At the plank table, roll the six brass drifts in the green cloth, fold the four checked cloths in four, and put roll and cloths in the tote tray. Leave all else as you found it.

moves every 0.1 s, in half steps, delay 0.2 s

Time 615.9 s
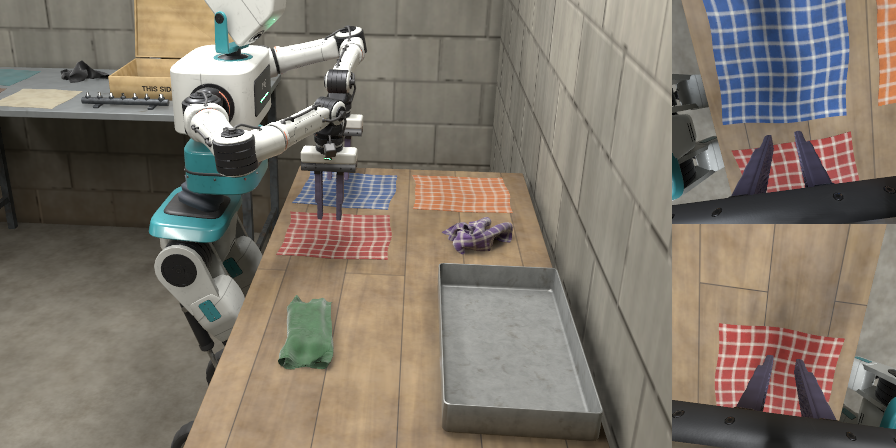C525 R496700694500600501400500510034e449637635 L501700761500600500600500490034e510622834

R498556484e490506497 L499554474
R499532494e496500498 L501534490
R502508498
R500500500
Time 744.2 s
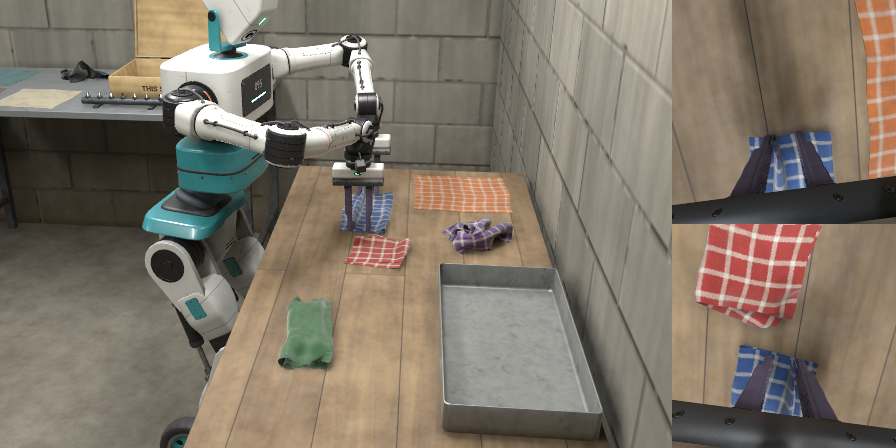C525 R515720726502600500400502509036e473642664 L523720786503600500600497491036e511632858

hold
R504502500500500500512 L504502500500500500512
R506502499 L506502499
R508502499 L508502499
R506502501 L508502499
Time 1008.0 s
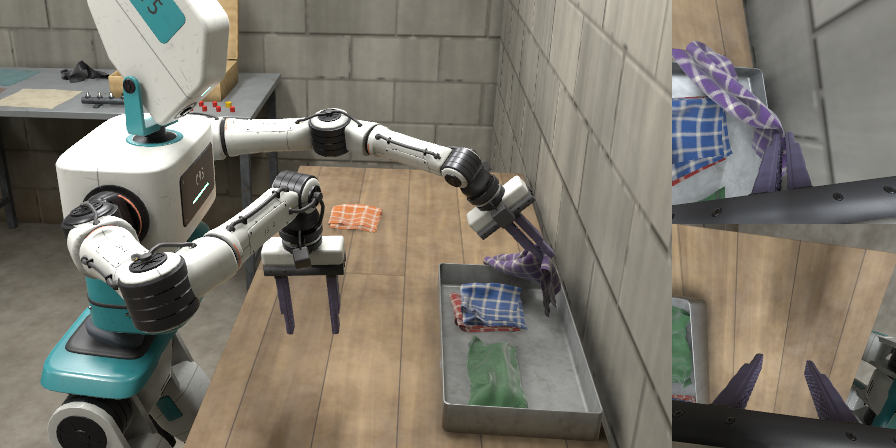C525 R492683541508599513401507509066e447625469 L608682610569572504572431493007e499630649

hold
hold
R498500498 L499490506
R498500496 L495480513
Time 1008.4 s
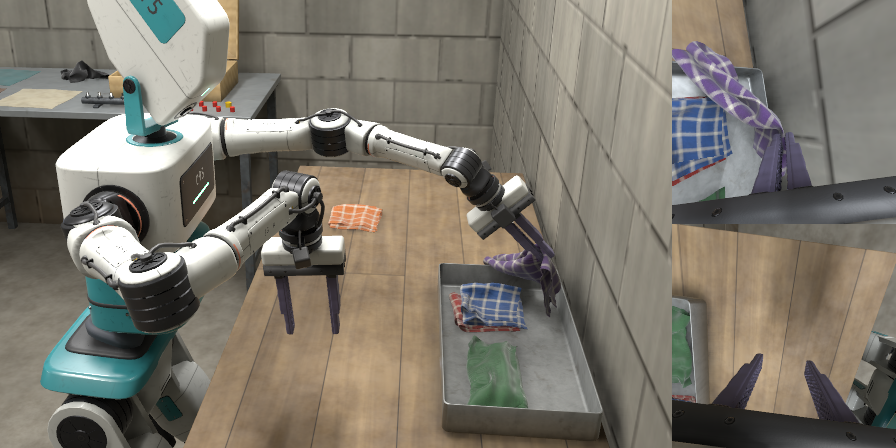C525 R492683541508599513401507509066e447625469 L608682610569572504572431493007e499630649

R497500494 L494472517
R495500493 L494468519
R493500491 L495462525
R493500491 L491456529
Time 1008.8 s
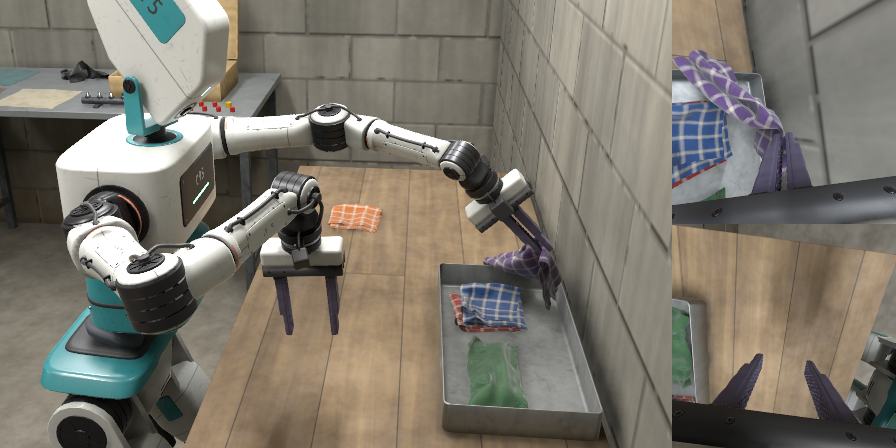C525 R492683540508599513401507509066e446625468 L607678612570572504572431493007e498628653

R492500487 L490448533
R490500485 L486442538e492464537
R490498483 L482438538500498502500e488462536
R490498481 L478438537500496502500e486460532
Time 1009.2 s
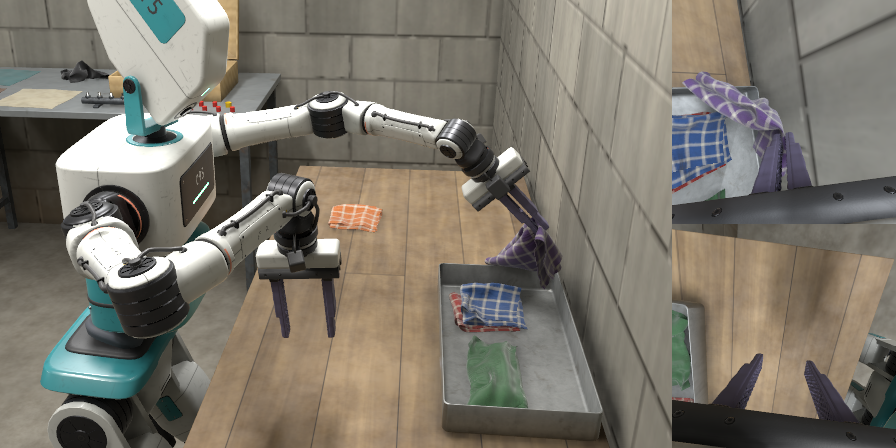C525 R490683538508599513401507509066e443626467 L605669619570572504572431493007e497622660

R490498481 L474440533498496504500e485466530
R488498481 L471440530498494504500e483470528
R488498481 L469442530498492504500e484468522
R488498481 L467442530496492504500
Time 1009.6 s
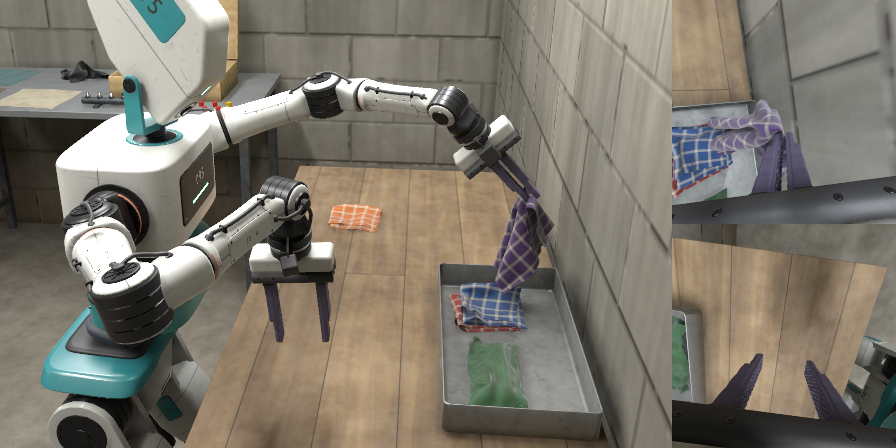C525 R488683534508599514401507509066e439627464 L601655627568573505573432495007e494614668

R488498479 L465442528497494506500
R486498480 L463444526497494506500
R486498480 L452452520495490509500
R486498480 L441460513493484511500
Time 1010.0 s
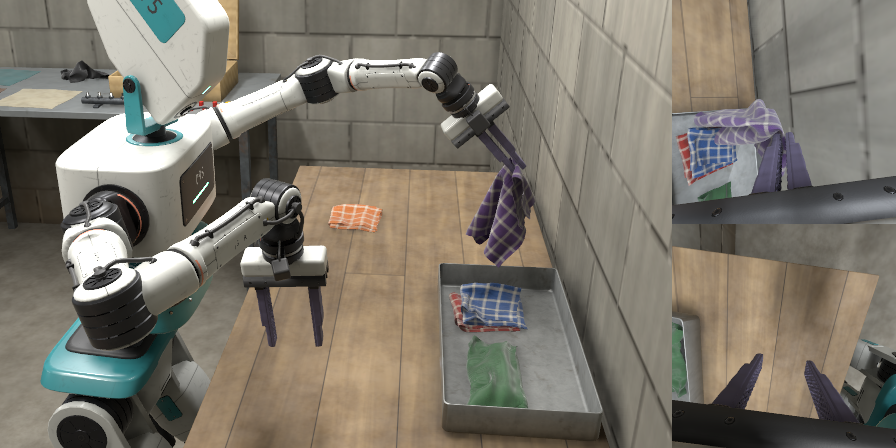C525 R485683530508599513401507509066e434627462 L593642633566575507575434501007e491607673

R486496482 L432474502490482515500
R486496484 L425488493486480518500e485476508
R488498485 L424494489486478518500
R488500485 L424496489486478518500
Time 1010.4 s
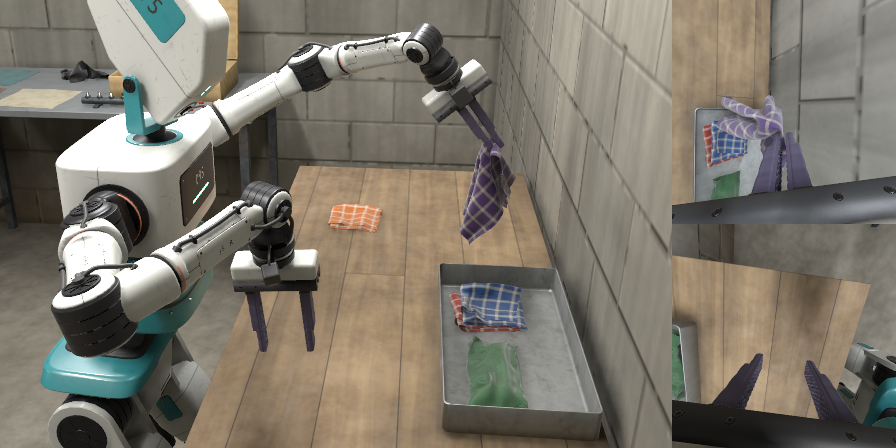C525 R482682525508599513401507509066e428629460 L581633636559581508580441512007e487602677

R486498485 L424498487486478518500
R486498485 L422498487486478518500
R486498485 L422496485486480520500e487486510
R488498485 L422496485486480520500
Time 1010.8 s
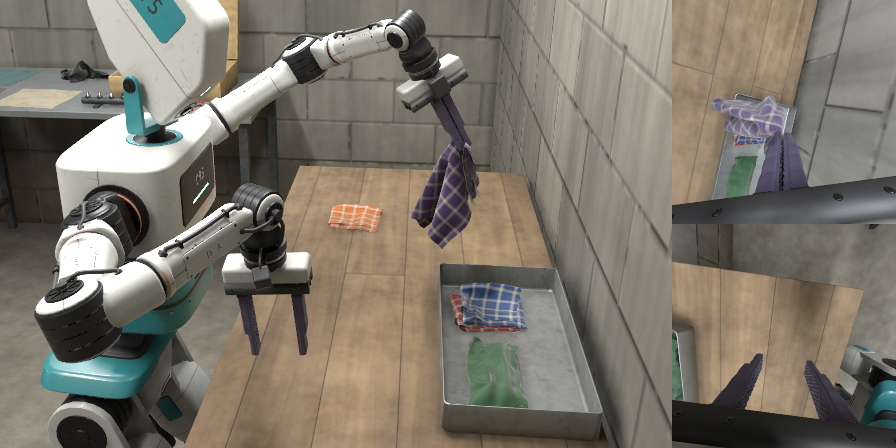C525 R479682522508599514401507509066e423630459 L564632633547588508582453532002e484599680

R488500487 L423498481486478518500
R489500489 L427502476486476518500
R489498489 L432504470486474516500
R491498489 L437506461485474512500
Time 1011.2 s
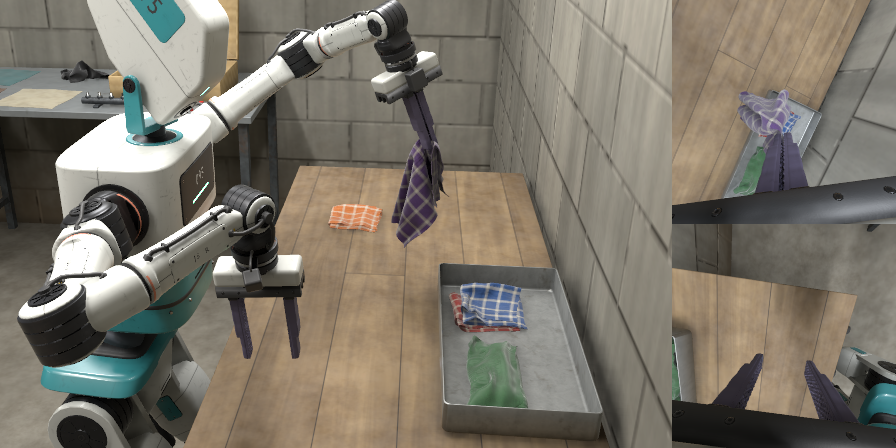C525 R476681519508599513401507509066e419631458 L546631630534594505581468549002e482596682

R491500491 L440508455485472512500e496492496
R491500491 L444510452485470512500e497490492
R491500491 L444512450485470512500e499494492
R491500493 L444512448485470512500e499496492
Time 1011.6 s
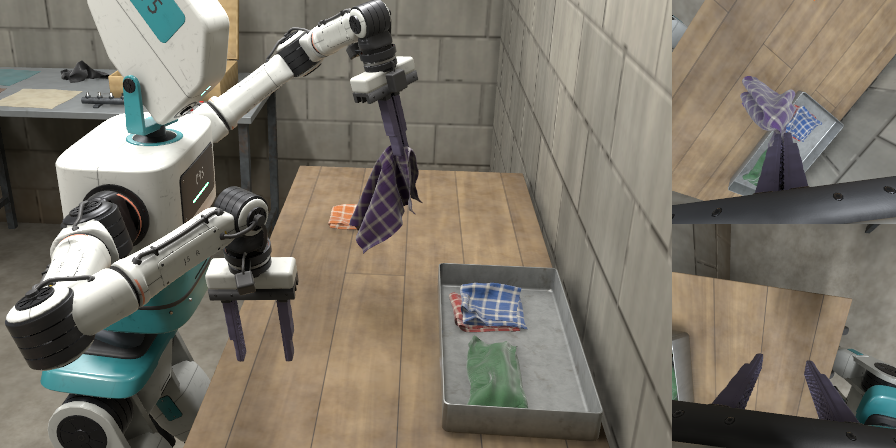C525 R474681517508599513401507509066e415632458 L532633622524597500571482568002e481595682

R493500493 L444510448485470510500
R493500493 L444510448485472510500
R493500495 L444510450485472512500
R493500495 L446512450485472512500
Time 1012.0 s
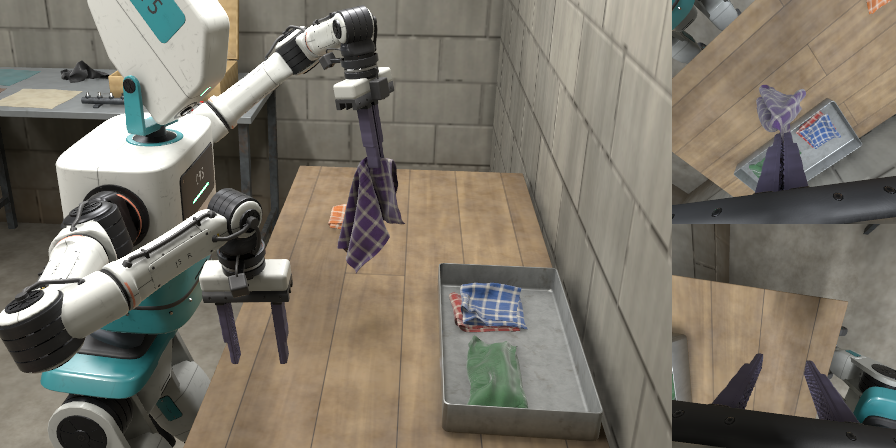C525 R472681515508599513401507509066e412632457 L521635612518598495557494582002e481594680

R493500495 L448514448485470510500
R493500495 L448514448485472510500e497490492
R493500495 L454516451489478509500
R493500495 L461518456491482507500
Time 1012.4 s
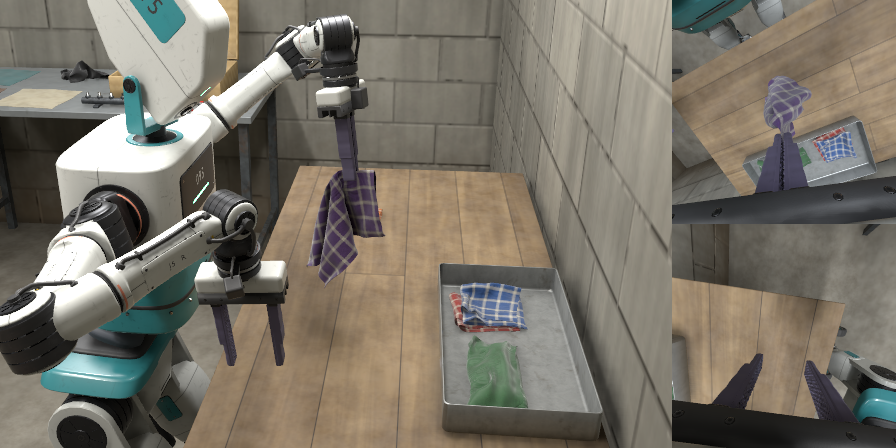C525 R471681514508599513401507509066e410633457 L507638600512598487535509593002e481593678

R493500495 L467520460493486505500
R496500496 L473518461494488503500
R498500496 L478516466496490502500
R498500498 L478516470496492502500
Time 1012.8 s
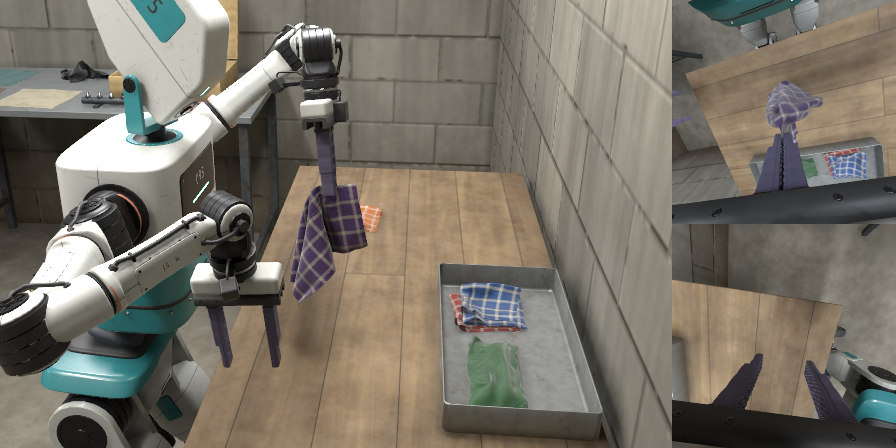C525 R469681513508599513401507509066e408633457 L498642590509598481520517597002e481591675

R498500498 L481514474496494502500
R498500498 L483512478496494502500
R498500498 L486512480496494502500
L488510483498494502500e497492488
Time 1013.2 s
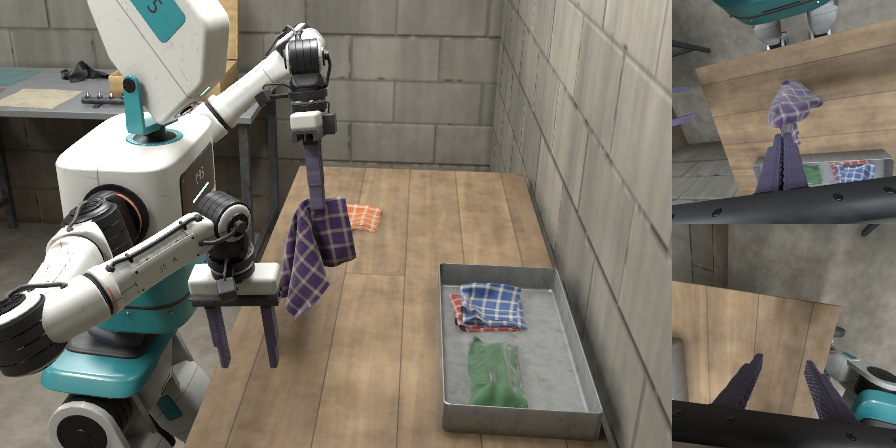C525 R469681512508599513401507509066e407633457 L494645583509597480514519597002e482591671

L495504489
L498500496
R500500500
hold
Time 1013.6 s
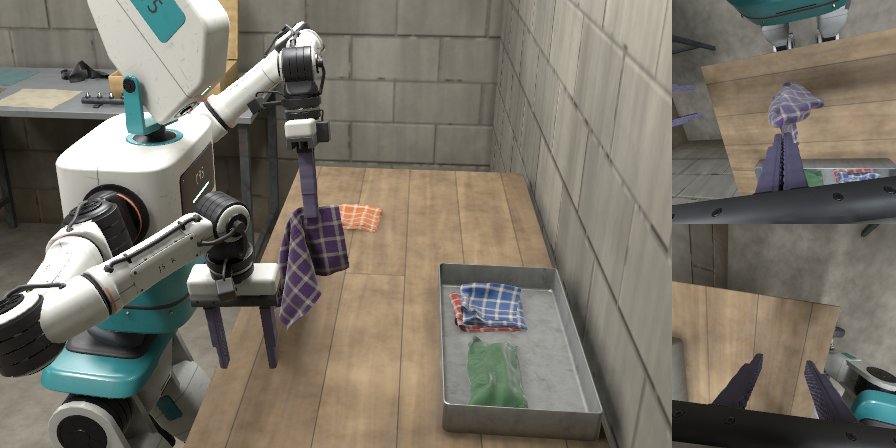C525 R468681512508599513401507509066e406634457 L491647579508597479509521597002e482589668

hold
hold
hold
hold
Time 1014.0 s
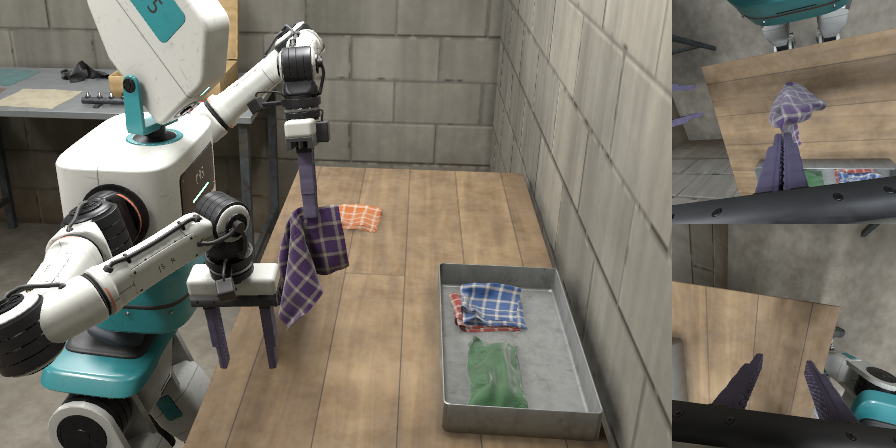C525 R468681512508599513401507509066e406634457 L491647579508597478509521597002e482589668

hold
hold
hold
hold
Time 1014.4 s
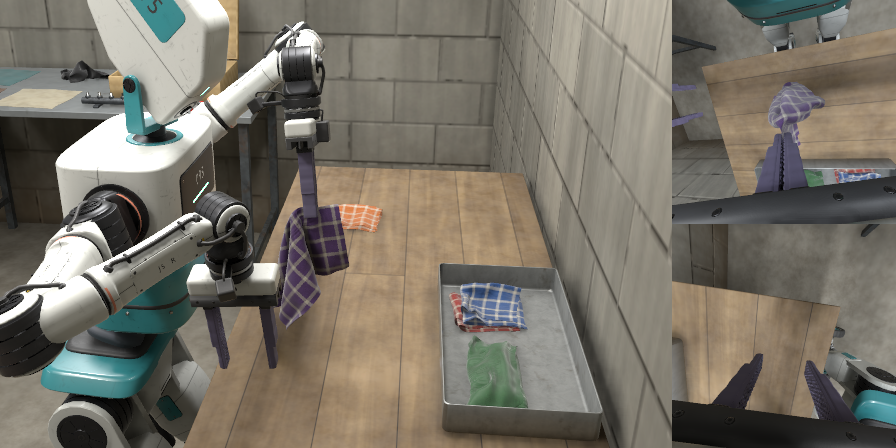C525 R468681512508599513401507509066e406634457 L491647579508597478509521597002e482589668

hold
hold
hold
hold
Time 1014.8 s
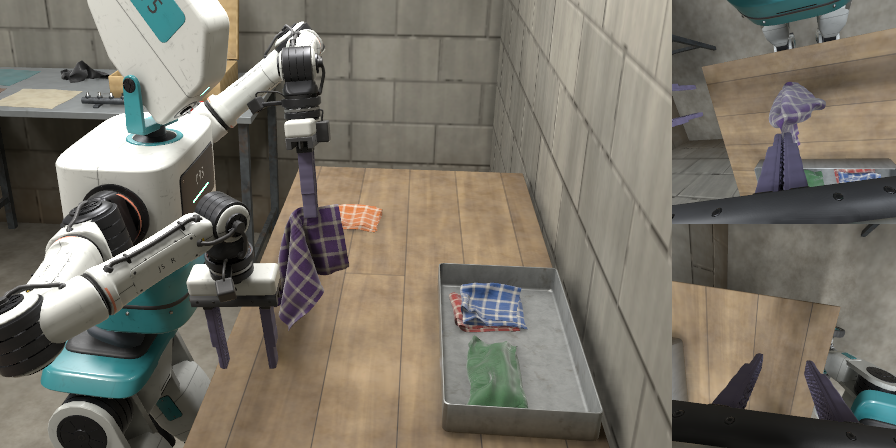C525 R468681512508599513401507509066e406634457 L491647579508597478509521597002e482589668

hold
hold
hold
hold
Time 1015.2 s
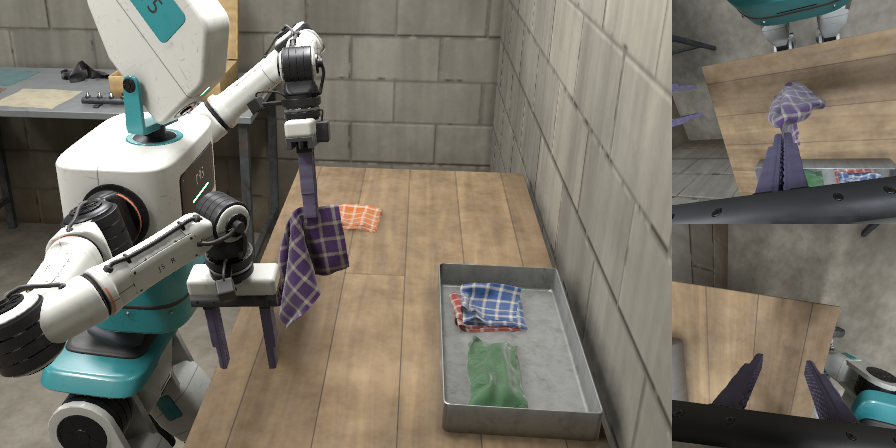C525 R468681512508599513401507509066e406634457 L491647579508597478509521597002e482589668

hold
hold
hold
hold
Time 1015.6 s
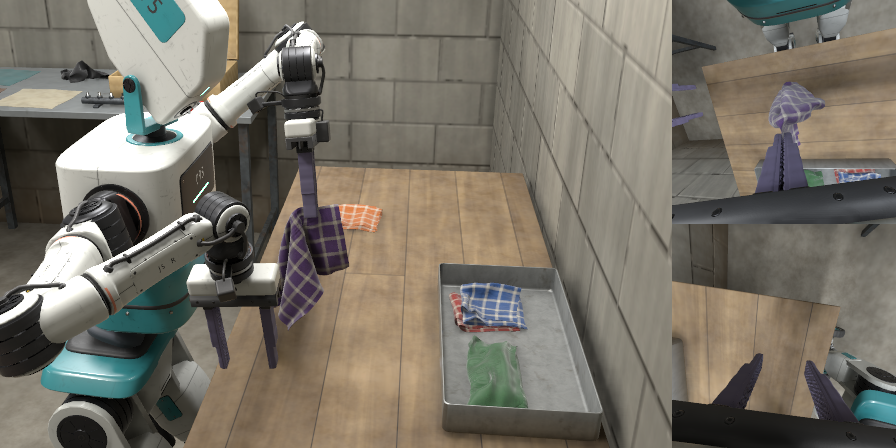C525 R468681512508599513401507509066e406634457 L491647579508597478509521597002e482589668

hold
hold
hold
hold
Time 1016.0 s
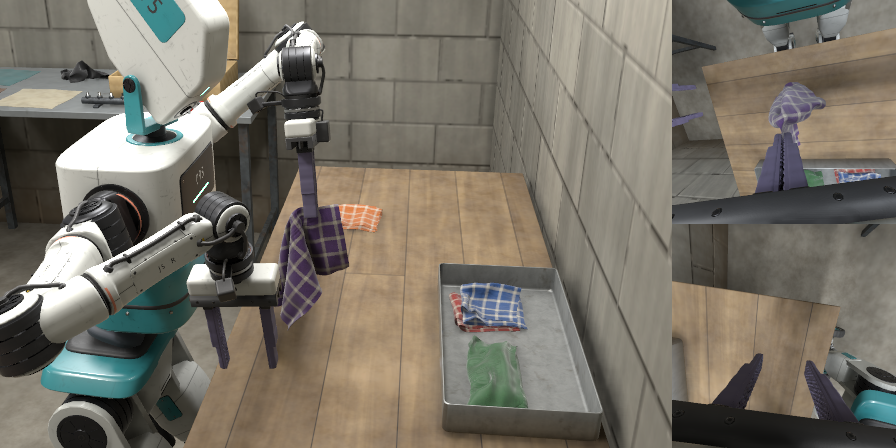C525 R468681512508599513401507509066e406634457 L491647579508597478509521597002e482589668

hold
hold
hold
hold
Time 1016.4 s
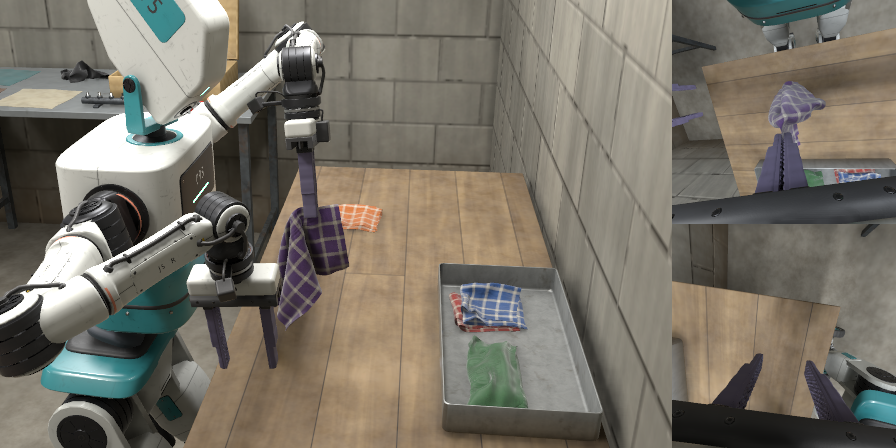C525 R468681512508599513401507509066e406634457 L491647579508597478509521597002e482589668

hold
hold
hold
L502510498
L504518498498500500500
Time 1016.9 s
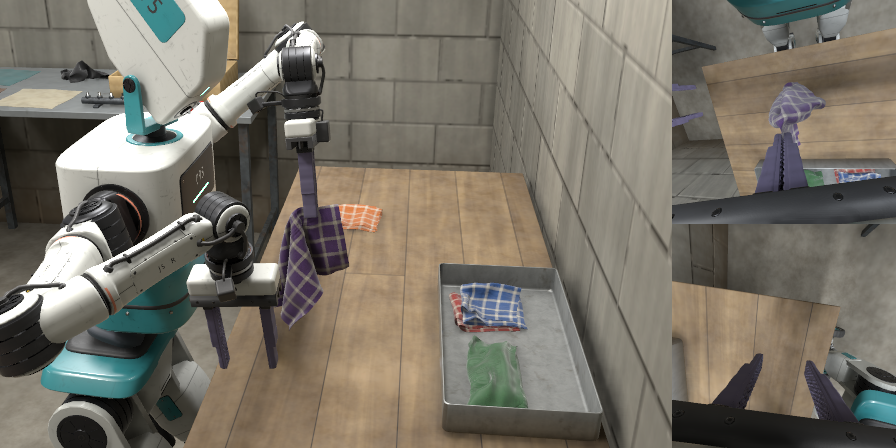C525 R468681512508599513401507509066e406634457 L491647579508597478509521597002e482589668

L505526495496500500500
L508532497496500500500
L511538495496500500500
L515542494496500500500
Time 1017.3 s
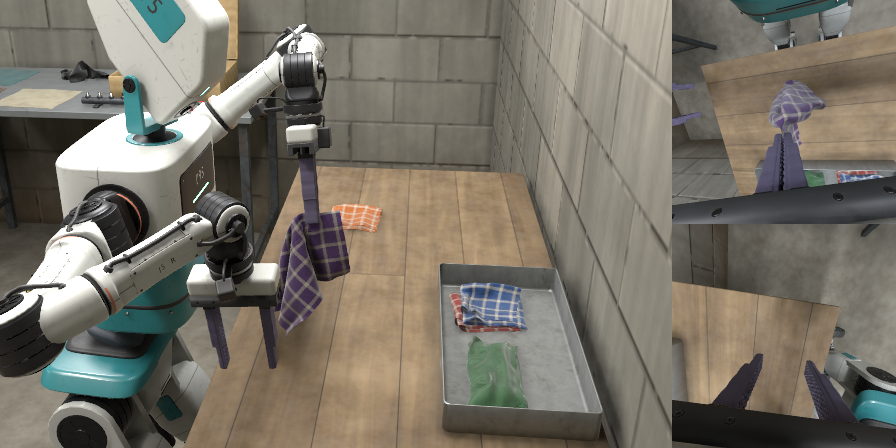C525 R468681512508599513401507509066e406634457 L491651578508597477509522597002e483591669

L521544493494500501500
L530542495492500501500
L534540496490500501500
L534540494490500501500e512528513
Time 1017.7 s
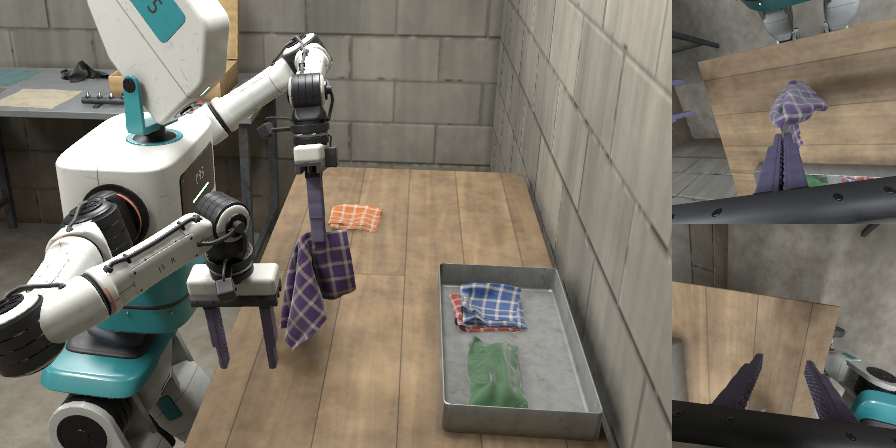C525 R468681512508599513401507509066e406634457 L495660577508596474509526596002e486596670

L534542494492500501500e511526509
L534540494492500501500e511530509
L536540496492500501500e513534509
L534540496492500501500e513536509
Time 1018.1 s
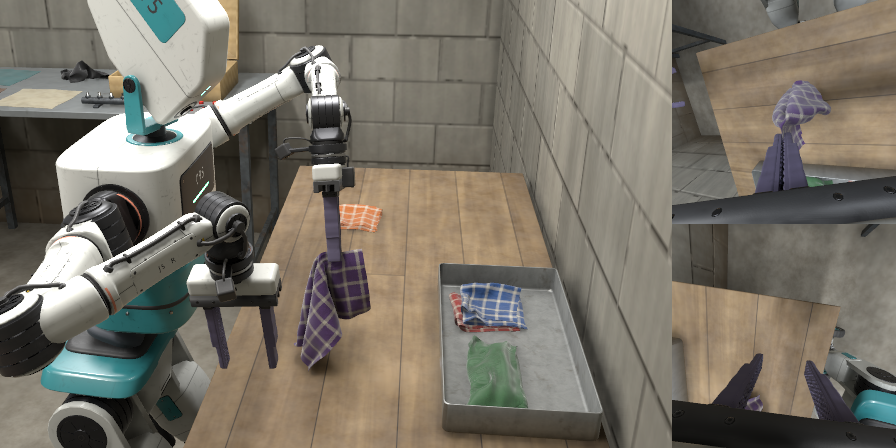C525 R468681512508599513401507509066e406634457 L502669576507594467509532594002e489603672

L534542494490500503500e511534509
L534542496490500503500
L532540496490500501500
L530540497490500501500
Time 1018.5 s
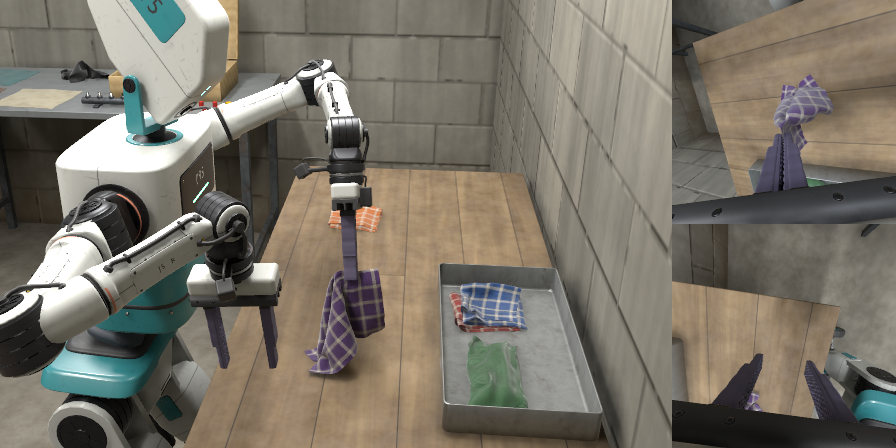C525 R468681512508599513401507509066e406634457 L510678575505592461508538592002e492611674

L529542503490500501500
L529540511490500501500
L521534526492500501500
L512528537494500501500
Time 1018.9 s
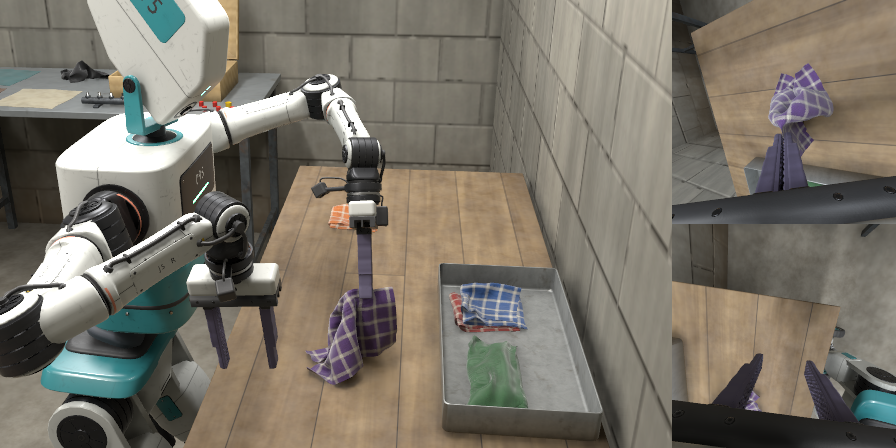C525 R468681512508599513401507509066e406634457 L516686574503589456508544589002e494619677

L509526543496500500500
L509528543496500500500
L507534541
L505536540500502502500e489514525
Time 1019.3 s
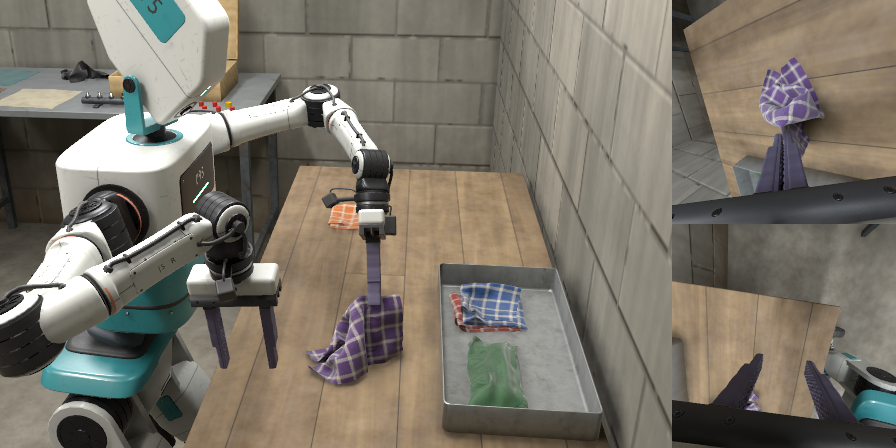C525 R468681512508599513401507509066e406634457 L520694582502587450508549587002e492626685

L504538538
L507538540
L505540540
L502540538502500502500
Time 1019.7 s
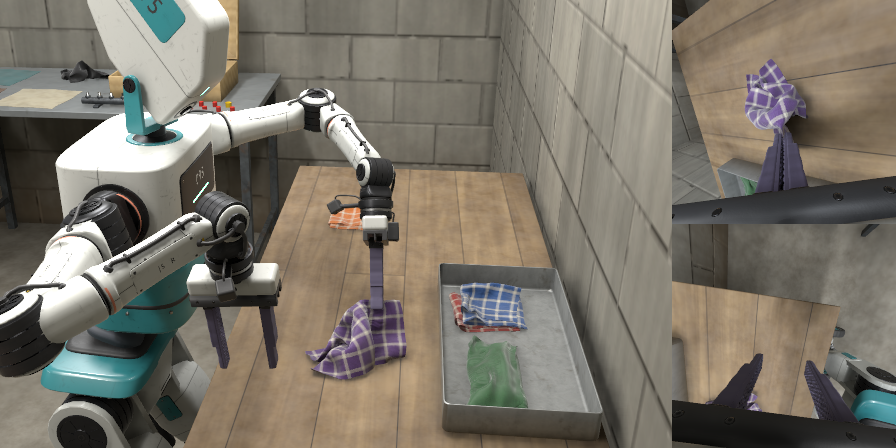C525 R468681512508599513401507509066e406634457 L522702590501586450508550586002e489630691

L504538534504500502500
L504536532506500499500
L503532528
L501526524504500500500
